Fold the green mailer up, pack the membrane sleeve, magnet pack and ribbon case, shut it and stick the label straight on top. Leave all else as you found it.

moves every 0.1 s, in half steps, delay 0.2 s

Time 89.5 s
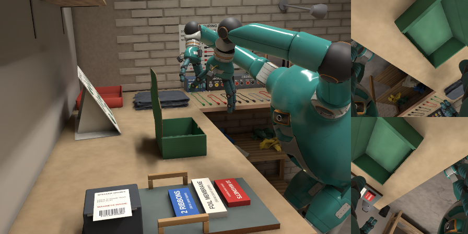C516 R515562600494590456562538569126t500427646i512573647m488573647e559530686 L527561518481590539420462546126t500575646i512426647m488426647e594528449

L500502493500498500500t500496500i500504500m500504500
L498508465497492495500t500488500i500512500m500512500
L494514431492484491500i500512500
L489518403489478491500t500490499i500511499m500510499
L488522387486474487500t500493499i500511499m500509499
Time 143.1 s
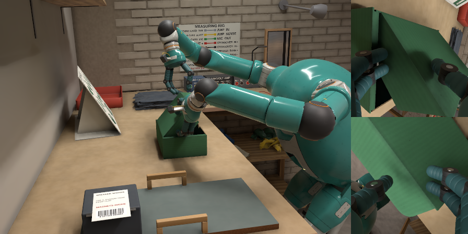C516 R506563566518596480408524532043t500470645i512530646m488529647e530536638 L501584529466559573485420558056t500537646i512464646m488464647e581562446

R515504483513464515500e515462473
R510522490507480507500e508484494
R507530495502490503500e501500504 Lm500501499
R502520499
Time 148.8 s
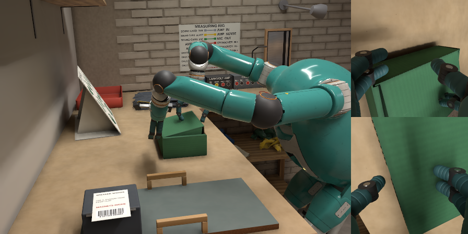C516 R513591561493600493400493502063t500460645i512538646m488542646e531536638 L480587528476576561498437578056t500537646i512464646m488464646e562560462

R503520501502500482500m500494500 L545462442514484500500
R500518500m500495500 L536468453513486501500
R500514500501500494500 L521482474507492500500
Rm500497501
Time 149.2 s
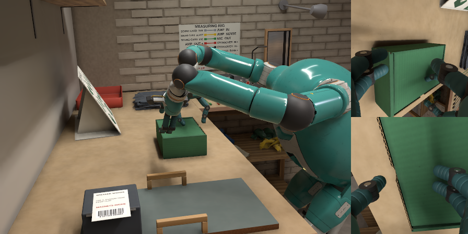C516 R514594561507600496400508502060t500461646i512538646m488537646e530538635 L490576514466567566490428568056t500537646i512464646m488464646e577558449

hold
hold
Ri500502501m500498502 L500500500
Rm500499502
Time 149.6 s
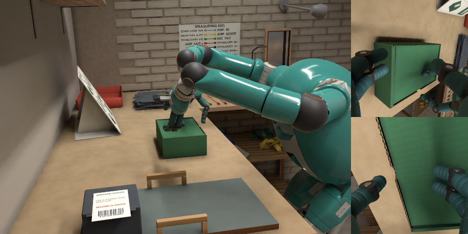C516 R514594561508600496400508502059t500461646i512537646m488537646e530538635 L491575513465566566489427567056t500537646i512464646m488464646e578558448

R503500501 L510496500498494494500
R500474500499502496500i500503501 L529488504497486485500
R493456500501512497500i500501500m500499501 L548480506495480479500
R483456500502526499500m500501500 L559478508493476476500
R469464497503544501500i500499499m500502499 L562476508493474473500
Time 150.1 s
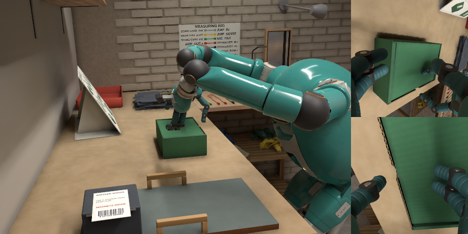C516 R513590561509600496400509504060t500461646i512539647m488536647e530536635 L495574513466570563478429567056t500537646i512464646m488464646e581554447

R452470497504566502500 L559476508494474470500
R440470498505580504500 L559476508492474471500
R437470497505586504500 L560476510493474473500
R436468498505588504500e510476459 L560476510493472473500
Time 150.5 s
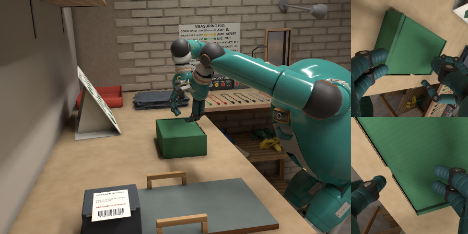C516 R503582560506600496414507550060t500461646i512538646m488538647e531533630 L510568515470580551449441562056t500537646i512464646m488464646e585547446

R434468497506588505500 L559476508493472473500
R439468496506582505500 L556478507493476473500
R449474496505572504500 L551482506495478475500
R464482498504550502500 L535488505497484482500
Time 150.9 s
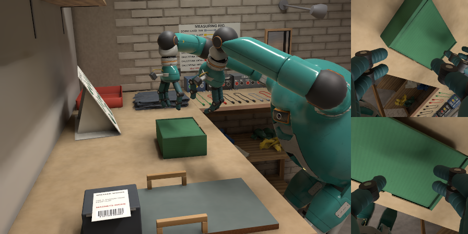C516 R491575560501600498456503590061t500461646i512538646m488538647e534529619 L522563517475587543429454553056t500537646i512464646m488464646e587541446

R483492500501522502500 L517494503
hold
R500500500
hold
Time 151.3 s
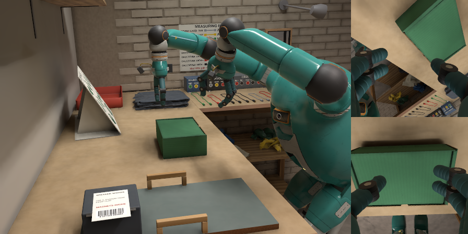C516 R484572559500600500485500599061t500461646i512538646m488538647e535529613 L529561518481590540420462546056t500537646i512464646m488464646e587540447

hold
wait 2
R502498499
hold
hold
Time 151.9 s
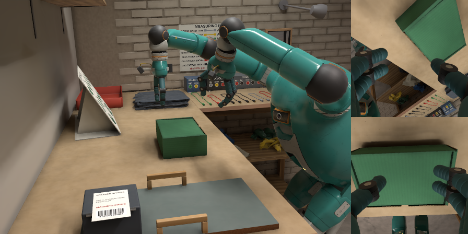C516 R485572559500600500485500599061t500461646i512538646m488538647e535529613 L528561518481590540420462546056t500537646i512464646m488464646e587540447

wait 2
B500502499
B500505498
B499509497
B499511496
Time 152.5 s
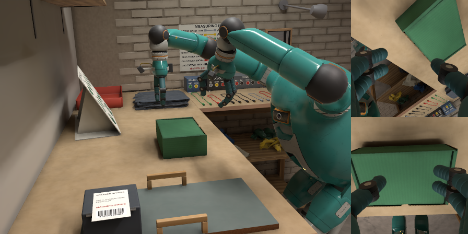C516 R485572559500600499485501599061t500461646i512538646m488538647e535529613 L528561518481590540420462547056t500537646i512464646m488464646e587540446

B499513495
B499516494
B499518493
B499520492
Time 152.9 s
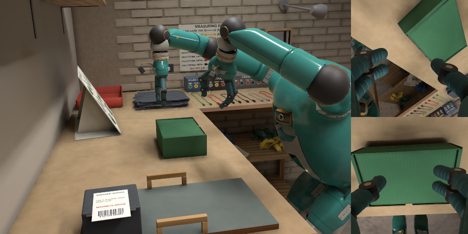C516 R486572556500600499486501599061t500461646i512538646m488538647e537529608 L529561514481590540421462548056t500537646i512464646m488464646e586540441

B498523491
B498525490
B498527489
B498529488
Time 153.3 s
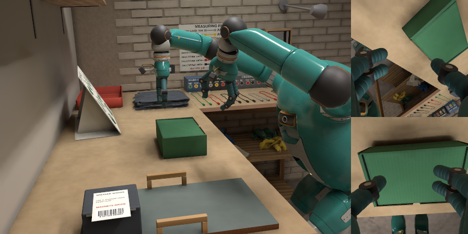C516 R488572550500600499489501599061t500461646i512538646m488538647e540529602 L529561507483590541422462550056t500537646i512464646m488464646e585540433

B498531488
B498532487
B498533487
B498535486
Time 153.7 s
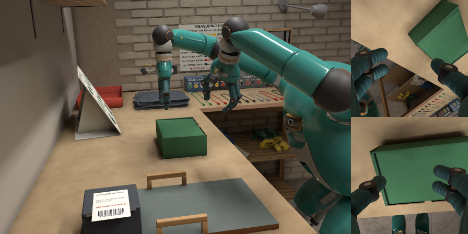C516 R489572542500600500493500600061t500461646i512538646m488538647e544529592 L530561498484590541424462553056t500537646i512464646m488464646e582540422

B497536486
L499500498 B497537485
R500500500 B498538485
B498539485
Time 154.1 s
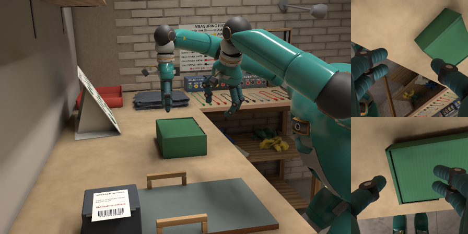C516 R492572533500600500497500600061t500461646i512538646m488538647e548529581 L530561487486590542426462556056t500537646i512464646m488464646e579540409

B497539485
B497539485
B498539484
B498539484
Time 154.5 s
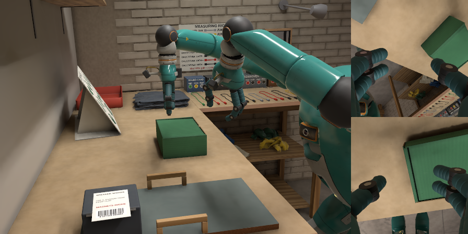C516 R493572525500600500501500600061t500461646i512538646m488538647e552529568 L529561477488590543429462559056t500537646i512464646m488464646e574540395

B497539485
B497539485
B498537485
B498536486
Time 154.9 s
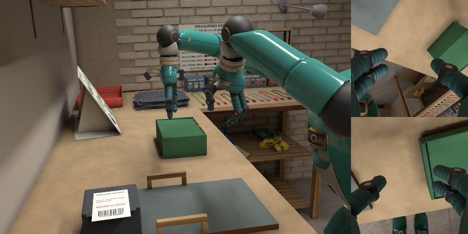C516 R494572513500600500507500600061t500461646i512538646m488538647e555529555 L528561463490590543432462563056t500537646i512464646m488464646e569540381

B498535486
B498535486
B497533487
B497531488
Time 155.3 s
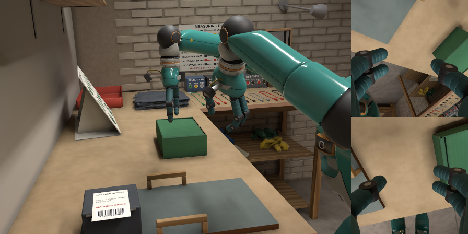C516 R495572504500600500511500599061t500461646i512538646m488538647e557529543 L526561453492590544435462566056t500537646i512464646m488464646e564540369

B498529489
B499528489
B498526490
B498524491
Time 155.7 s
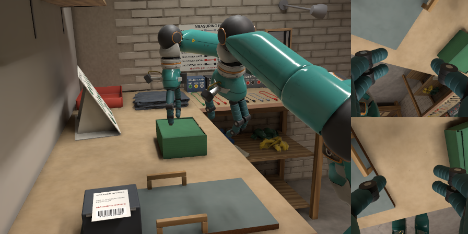C516 R495572496500600500515500599061t500461646i512538646m488538647e559529533 L525561444493590544437462568056t500537646i512464646m488464646e559540359

B499521491
B499519492
B499517494
B499514495
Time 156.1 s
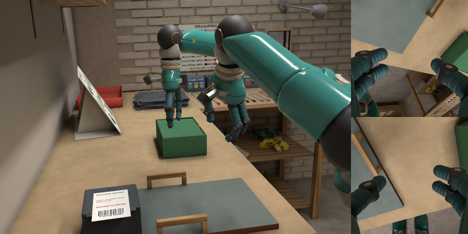C516 R495572491500600500517500599061t500461646i512538646m488538647e560529526 L523561438495590544439462570056t500537646i512464646m488464646e555540351

B499511495
B499509496
B499507497
hold
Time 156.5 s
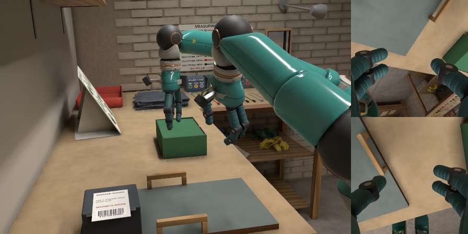C516 R495572488500600500519500598061t500461646i512538646m488538647e561529521 L522561434495590544440462571056t500537646i512464646m488464646e553540347

hold
hold
hold
hold
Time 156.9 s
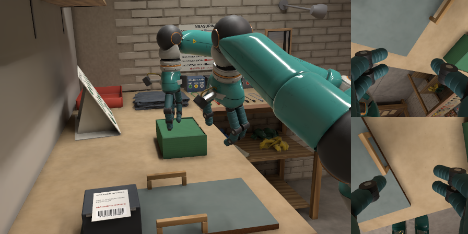C516 R495572487500600500519500598061t500461646i512538646m488538647e561529521 L522561434495590544440462571056t500537646i512464646m488464646e553540347

hold
hold
L501500504503502501500
L500500507506504498500
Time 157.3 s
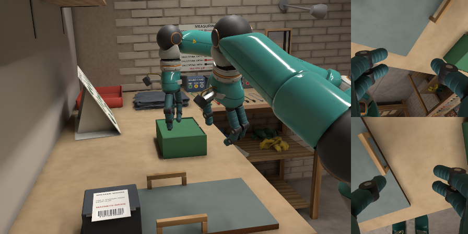C516 R495572487500600500519500598061t500461646i512538646m488538647e561529521 L522561434495590544440462571056t500537646i512464646m488464646e553540347

L502498511509504499500
L503496515512506499500
L504494519516508499500e504502495
L502492523520510498500e504502495
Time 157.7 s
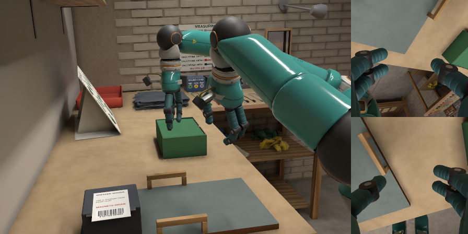C516 R495572487500600500519500598061t500461646i512538646m488538647e561529521 L523560436498587550443458570056t500537646i512464646m488464646e553541346

L501490526523510498500e506506491
L499488527527510501500e506508491
L496482529530508501500e506510488
L493476529534506501500e508510487
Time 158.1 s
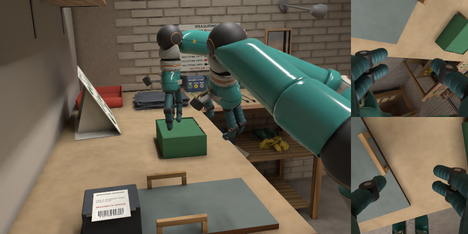C516 R495572487500600500519500598061t500461646i512538646m488538647e561529521 L523558442502577564448446566056t500537646i512464646m488464646e554542345

L488474528538506503500e508512487
L479470526539502504500e510512486
L473464524542498508500e510512486
L464460518543492509500e511512485
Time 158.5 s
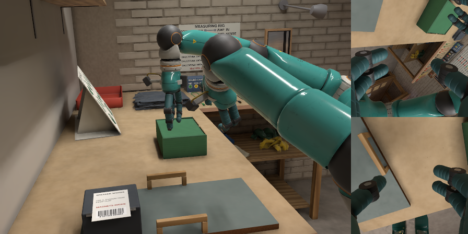C516 R495572487500600500519500598061t500461646i512538646m488538647e561529521 L520552449504557582452429551056t500537646i512464646m488464646e556544342

L454456510543488509500e513506486
L441458499542482512500e513508486
L430458487541474513500e516512481
L420462475539466514500e516514481
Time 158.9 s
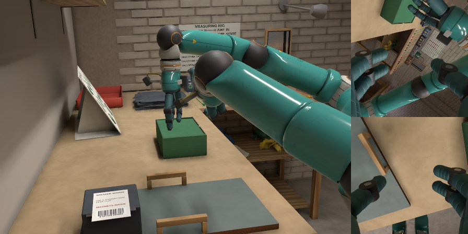C516 R495572487500600500519500598061t500461646i512538646m488538647e561529521 L510542451492527596456413521056t500537646i512464646m488464646e558546339

L408468462535458515500e514510485
L399478446529452514500e516510484
L391488430524446513500e516510484
L387498418520442511500e510508490
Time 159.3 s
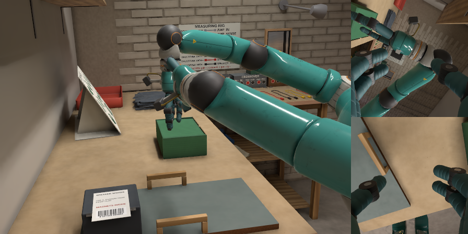C516 R495572487500600500519500598061t500461646i512538646m488538647e561529521 L492534445467502594464407490056t500537646i512464646m488464646e562549336

L385506411513438508500e502510496
L384516410507434503500e489516505
L385524414503434498500e474524515
L391544423498436489500e464528525
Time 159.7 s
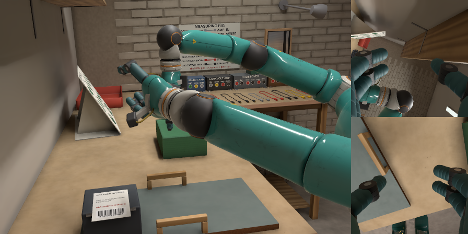C516 R495572487500600500519500598061t500461646i512538646m488538647e561529521 L464534423425487565484408464056t500537646i512464646m488464646e562551335

L399564428491440480500e456526535
L412588429489444466500e458532538
L432598426496450452500e460526537
L454596420510454444500e472518529
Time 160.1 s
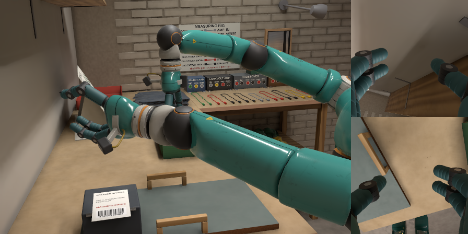C516 R495572487500600500519500598061t500461646i512538646m488538647e561529521 L443546406405499531489408463056t500537646i512464646m488464646e553558341

L475580418527460445500e482506520
L491564416543464446500e492500510
L504554424552464449500
L514552437556466451500
